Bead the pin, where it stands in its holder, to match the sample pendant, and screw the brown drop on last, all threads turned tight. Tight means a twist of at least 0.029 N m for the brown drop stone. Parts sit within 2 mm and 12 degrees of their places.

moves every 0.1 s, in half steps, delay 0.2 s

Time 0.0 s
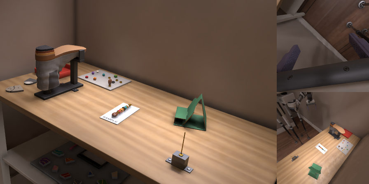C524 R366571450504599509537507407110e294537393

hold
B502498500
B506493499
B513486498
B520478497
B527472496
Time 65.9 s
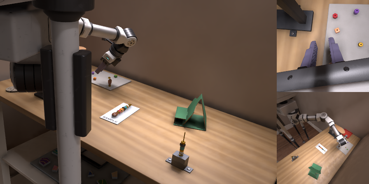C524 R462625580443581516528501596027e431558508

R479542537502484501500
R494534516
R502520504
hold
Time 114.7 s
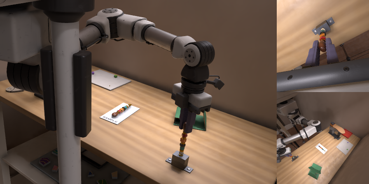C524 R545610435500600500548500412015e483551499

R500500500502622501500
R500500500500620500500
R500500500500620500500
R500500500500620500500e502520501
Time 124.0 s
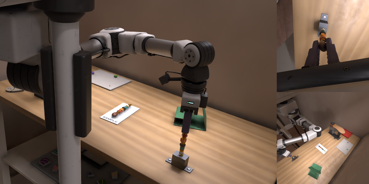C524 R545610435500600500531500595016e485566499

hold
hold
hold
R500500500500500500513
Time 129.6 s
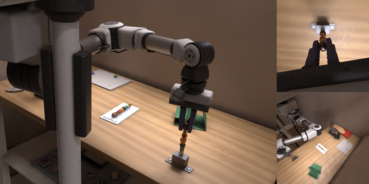C524 R545610435500600500411500547016e485562500

R500500497500622500507
R498500499500622500500
R500500500502622501500
R500500500502598501500
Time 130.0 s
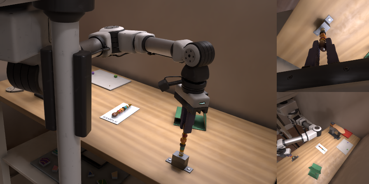C524 R545610434500600500475500597016e485565499

R501500498500552500500
R500500500500516500507
hold
hold
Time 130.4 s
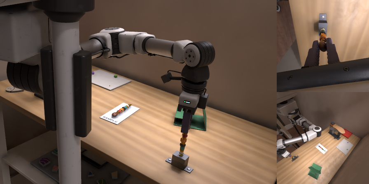C524 R545610434500600500538500593017e485566499

hold
hold
R500500500500502500517
hold
hold
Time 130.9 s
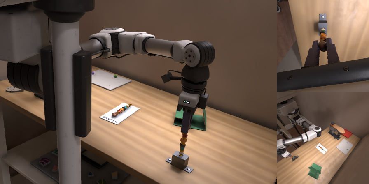C524 R545610435500600500538500592017e485566499

hold
R500492500e502506501
R500480500e501486498
R497456500e496446499
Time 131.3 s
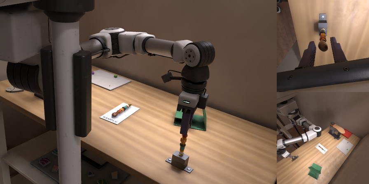C524 R545610435500600500539500592034e485566499

R493426499e490424500
R484404497e490430497
R475402495e486442499
R471418497e476434498
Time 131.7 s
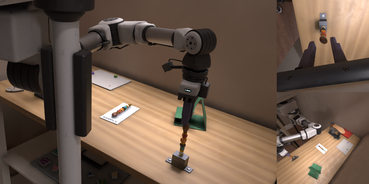C524 R544600434500600500539500592034e485558499

R478442498500498500500e473436498
R486468499
hold
hold
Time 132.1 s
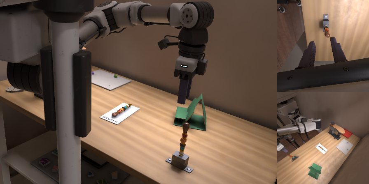C524 R539585434500600500539500592034e481545498

hold
hold
hold
hold
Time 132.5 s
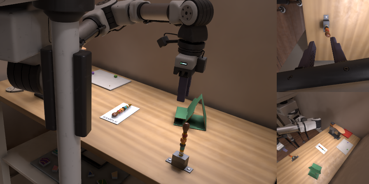C524 R539584434500600500539500592034e480543498

hold
hold
hold
hold
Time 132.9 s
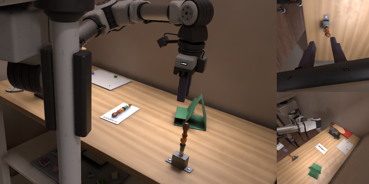C524 R539584434500600500539500592034e480543498

hold
hold
hold
hold
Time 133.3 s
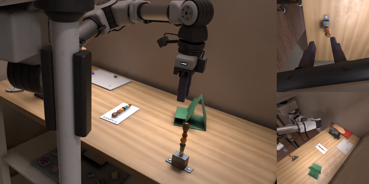C524 R539584434500600500539500592034e480543498

done
